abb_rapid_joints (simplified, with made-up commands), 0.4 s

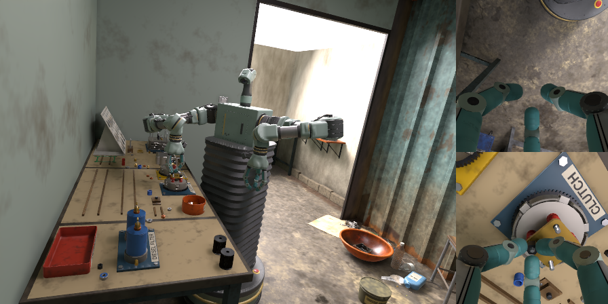R joints 75 29 -74 112 -146 129 141, 445 -104 97, 0 0 -100, 29 96 0, 12, tips 0 -15 146, 12 7 146, -12 7 146. L joints 120 66 -125 133 -113 91 -125, 352 312 127, 0 0 -100, -95 -32 0, 24, tips 0 20 147, 17 -10 147, -17 -10 147. Torso joints 390. Base. Camera 1381 847 550, -80 -55 -24, -58 80 13
T_ROB_R: MoveAbsJ [75.3,28.8,-73.9,111.9,-145.6,129.4,140.6], v10, fine, tool0;
T_ROB_R: g_MoveTo 11.7;
T_ROB_R: Set_thumb [0.0,-14.5,145.8];
T_ROB_R: Set_index [11.7,6.8,145.6];
T_ROB_R: Set_middle [-11.6,6.7,145.6];
T_ROB_L: MoveAbsJ [120.3,65.7,-125.0,133.2,-113.4,91.2,-124.8], v10, fine, tool0;
T_ROB_L: g_MoveTo 23.9;
T_ROB_L: Set_thumb [0.0,19.7,146.9];
T_ROB_L: Set_index [17.3,-10.4,147.2];
T_ROB_L: Set_middle [-17.2,-10.1,146.9];
Set_torso [390.0];
Set_base [0.0,0.0,0.0];

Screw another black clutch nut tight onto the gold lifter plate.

T_ROB_R: MoveAbsJ [81.0,29.7,-81.2,111.9,-136.9,119.9,104.7], v80, fine, tool0;
T_ROB_R: g_MoveTo 18.4;
T_ROB_R: Set_thumb [0.0,-16.7,146.9];
T_ROB_R: Set_index [14.7,8.8,146.6];
T_ROB_R: Set_middle [-14.6,8.7,146.6];
T_ROB_L: g_MoveTo 24.3;
T_ROB_L: Set_thumb [0.0,19.8,147.1];
T_ROB_L: Set_index [17.3,-10.5,147.2];
T_ROB_L: Set_middle [-17.2,-10.2,146.9];
Set_base [-0.1,0.2,0.0];
